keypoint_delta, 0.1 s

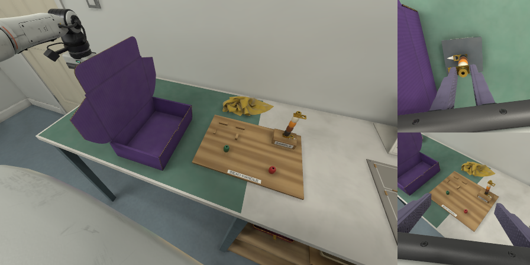R 298 128 135, -21 64 74, 98 9 19, 128. L -390 391 566, 0 100 0, -95 0 31, 27. Base. Head 27 47. Camera 555, 0 73 68, 100 0 0

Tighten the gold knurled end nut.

L500500500525500492474500508 B500500500 E499500
